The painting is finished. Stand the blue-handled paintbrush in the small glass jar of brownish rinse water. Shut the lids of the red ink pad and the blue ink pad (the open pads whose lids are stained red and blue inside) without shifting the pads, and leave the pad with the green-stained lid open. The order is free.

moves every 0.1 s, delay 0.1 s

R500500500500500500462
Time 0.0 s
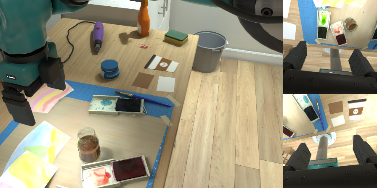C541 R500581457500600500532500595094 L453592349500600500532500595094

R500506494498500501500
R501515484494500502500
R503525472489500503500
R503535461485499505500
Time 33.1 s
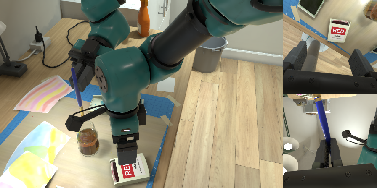C541 R463603373467528410594512469008 L490627354500600500481500598093

R501532503
R500534504
R499533504
R499530505
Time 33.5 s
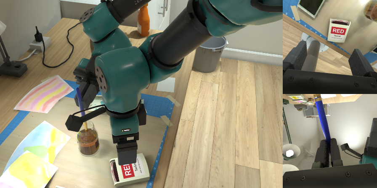C541 R464617373467528410594512469008 L490627354499600500481500598093

R500525504
R500514503
hold
R500500500
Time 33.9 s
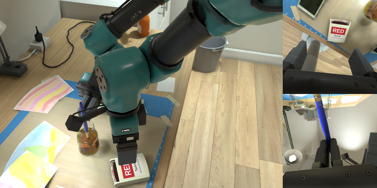C541 R463628375467528410594512469008 L490627354500600500481500598093

hold
hold
R500502500
R500505500
R500506500
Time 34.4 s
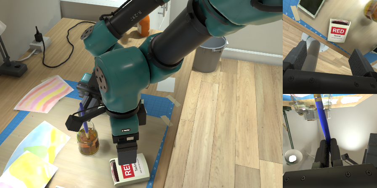C541 R463628375467528410594512469008 L490627354500600500481500598093

R500506500
R500506500
R500506500
R500500500
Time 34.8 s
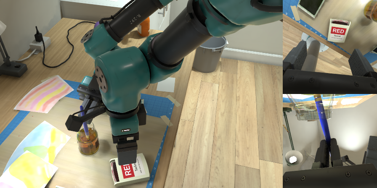C541 R463631375467528410594512469008 L490627354500600500481500598093

hold
hold
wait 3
R500500500500500500532
hold
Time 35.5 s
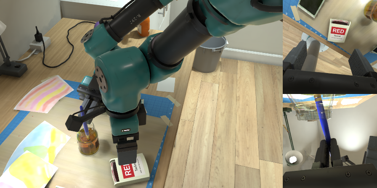C541 R463631375467528410594512469008 L490627354500600500481500598093

hold
hold
hold
hold
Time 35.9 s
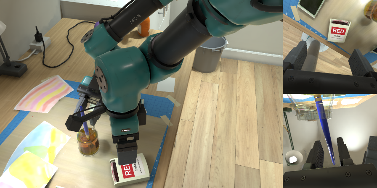C541 R463631375467528410594512469037 L490627354500600500481500598093

hold
R503496508
R507491520500500500516
R515487534501499502500
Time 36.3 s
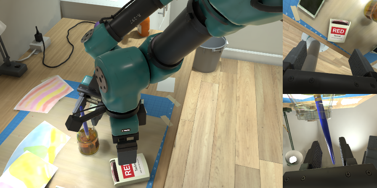C541 R464630376467528410594512469040 L490627354500600500480500598093

R522487545502498505500
R526496546505495512500 L499502509500501500500
R529510539509491519500 L497504521500502500500
R529519531511490523500 L494507536500503500500
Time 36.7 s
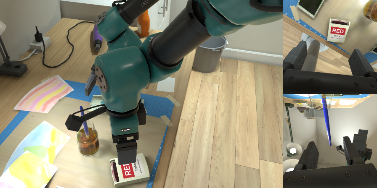C541 R472626394467528410593523473056 L490628356500600501481499598093

R529521529511490525500 L492509549500505500500
R527522528511489524500 L491511556500506500500
R527522528512489524500 L490512558500506500500
R529522528512489524500 L490513560500506500500
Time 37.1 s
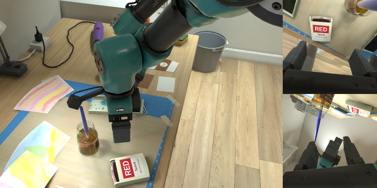C541 R484634408470531410581558493056 L486631375500600500488500599093

R528521528512490524500 L490512560500506500500
R527522527511490524500 L491512560500506500500
R528522528511489524500 L490512560501506501500
R527521527512489524500 L491514559501506501500
